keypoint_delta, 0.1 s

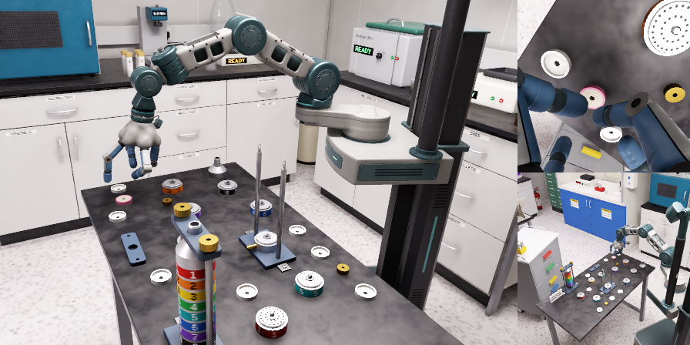R -318 504 1050, -16 98 -9, 50 0 -87, 47, tips 0 -33 128, -4 0 147, 0 33 127, -73 0 158. Base. Camera 573, 2 42 91, 100 -4 0

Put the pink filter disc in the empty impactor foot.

R499532501500500499500500499t500500500i500500500m500500500r500500500
